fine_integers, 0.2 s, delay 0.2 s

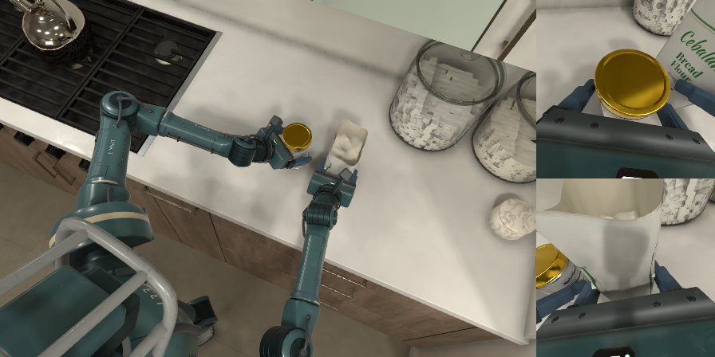R 620 276 89, 61 64 -46, 72 -69 0, 78. L 546 392 73, 80 14 -58, 17 -99 -1, 100. Camera 252 -106 1075, 16 39 -91, 93 -36 1
61984,27562,8892,-21932,-9401,-13254,7779,54578,39230,7345,-27095,-2249,-13951,9962

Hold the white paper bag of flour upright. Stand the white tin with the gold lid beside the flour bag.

61724,27313,9075,-21914,-9315,-13195,10179,50449,38545,12391,-27084,-2265,-13977,9963
